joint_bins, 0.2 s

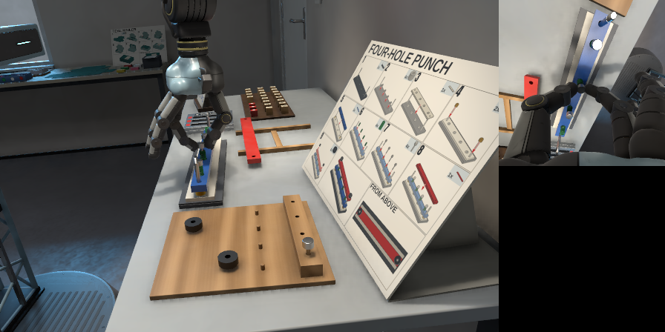R joints -36 58 -50 117 66 44 102, 613 -42 92, -5 -3 -100, -94 -34 6, 11, tips 0 -19 175, 30 100 173, 0 15 178, -30 101 173. Torso joints 590. Base. Camera 768 -801 360, -7 91 -40, 100 4 -8

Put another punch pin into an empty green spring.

128 128 129 128 129 127 128 0 128 128 128 128 128 128 128 128 128 128 128 128 128 128 128 128
